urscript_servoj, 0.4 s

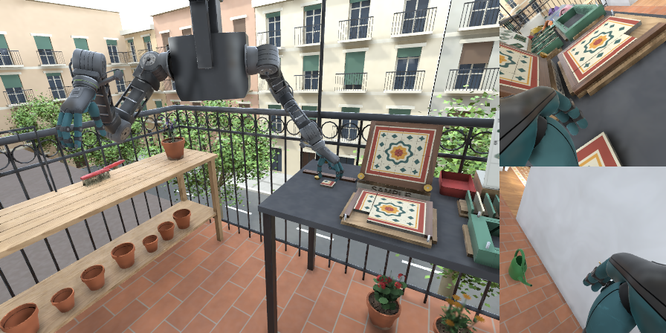R joints 33 26 -14 116 25 -104 23, 557 -243 375, 0 0 -100, 100 0 0, 96, tips 15 -12 123, 21 106 124, 4 106 125, -13 107 122. L joints -65 9 29 124 -2 -42 60, 118 520 45, 0 0 -100, -51 -86 0, 61, tips 15 -9 124, 24 -86 125, 6 -85 125, -10 -40 66. Torso joints 486. Base. Camera 1209 273 533, -93 -10 -36, -8 99 -6
servoj([0.5802, 0.4553, -0.2418, 2.0193, 0.4363, -1.8095, 0.4063]) # right
rq_move(0) # right
set_thumb([0.015, -0.012, 0.123]) # right
set_index([0.021, 0.106, 0.124]) # right
set_middle([0.004, 0.106, 0.125]) # right
set_ring([-0.013, 0.107, 0.122]) # right
servoj([-1.1347, 0.1610, 0.5139, 2.1682, -0.0296, -0.7414, 1.0531]) # left
rq_move(92) # left
set_thumb([0.015, -0.009, 0.124]) # left
set_index([0.024, -0.086, 0.125]) # left
set_middle([0.006, -0.085, 0.125]) # left
set_ring([-0.010, -0.040, 0.066]) # left
set_torso([0.486])
set_base([0.000, 0.000, 0.0000])

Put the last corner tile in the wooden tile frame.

servoj([-1.0568, 0.1395, 0.4854, 2.0592, -0.0806, -0.6982, 1.0554]) # left
rq_move(118) # left
set_thumb([0.015, -0.015, 0.124]) # left
set_index([0.024, -0.081, 0.125]) # left
set_middle([0.006, -0.080, 0.125]) # left
set_ring([-0.010, -0.040, 0.067]) # left
